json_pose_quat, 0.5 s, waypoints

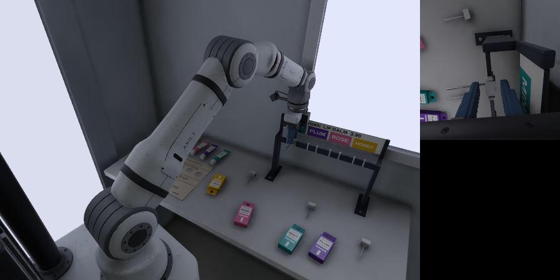R 724 -21 1028, 0 0 -100, 98 18 0, 30. Base. Camera -60 -382 1594, 58 58 -57, 69 -72 -4
{"arm": {"position": [0.724, -0.021, 1.028], "rotation": [0.001, 0.641, 0.768, -0.001], "gripper": 0.030}, "base": [0.000, 0.000, 0.000]}

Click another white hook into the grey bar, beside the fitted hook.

{"arm": {"position": [0.722, -0.021, 1.046], "rotation": [0.000, 0.641, 0.768, -0.002]}}
